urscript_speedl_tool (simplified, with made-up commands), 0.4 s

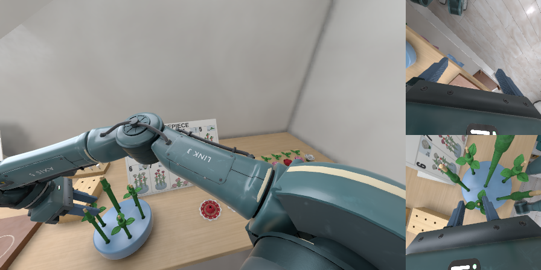R -326 379 243, 37 87 33, 66 0 -75, 40. L -453 289 -89, 0 100 0, -73 0 -68, 110. Base. Head -43 30. Camera 523, 0 50 87, 100 0 0

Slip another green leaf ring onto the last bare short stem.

right: speedl(in_tool([0.000, 0.000, -0.001, 0.00, 0.00, 0.00]), a=5)
right: rq_move(127)
left: speedl(in_tool([0.000, 0.000, 0.000, 0.00, 0.00, 0.00]), a=5)
left: rq_move(0)
set_base([0.000, 0.000, 0.000])
set_head([0.00, 0.00])
